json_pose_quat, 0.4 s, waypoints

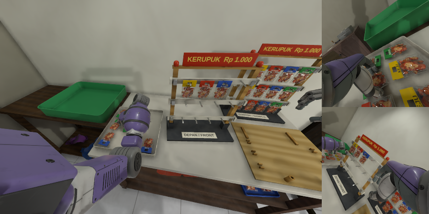R 615 -242 1043, 23 36 -91, 48 77 42, 30, tips 15 24 124, 21 69 125, 3 69 125, -12 70 121. L 474 447 742, 0 0 -100, 52 -85 0, 55, tips 15 -12 124, 24 -82 125, 7 -82 125, -10 -40 66. Base. Head 29 40. Camera 175 41 1271, 67 37 -64, 49 -87 0
{"right": {"position": [0.615, -0.242, 1.043], "rotation": [0.061, 0.268, 0.939, 0.207], "gripper": 0.030, "thumb": [0.015, 0.024, 0.124], "index": [0.021, 0.069, 0.125], "middle": [0.003, 0.069, 0.125], "ring": [-0.012, 0.070, 0.121]}, "left": {"position": [0.474, 0.447, 0.742], "rotation": [0.002, -0.963, -0.271, -0.002], "gripper": 0.055, "thumb": [0.015, -0.012, 0.124], "index": [0.024, -0.082, 0.125], "middle": [0.007, -0.082, 0.125], "ring": [-0.010, -0.040, 0.066]}, "base": [0.000, 0.000, 0.000], "head": [0.511, 0.700]}

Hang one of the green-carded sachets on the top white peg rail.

{"right": {"position": [0.616, -0.242, 1.043], "index": [0.021, 0.070, 0.126], "middle": [0.003, 0.070, 0.125], "ring": [-0.013, 0.070, 0.122]}, "left": {"position": [0.474, 0.446, 0.742], "rotation": [0.002, -0.963, -0.270, -0.003], "gripper": 0.046, "thumb": [0.015, -0.017, 0.124], "index": [0.024, -0.077, 0.125], "middle": [0.007, -0.077, 0.125]}, "head": [0.512, 0.699]}
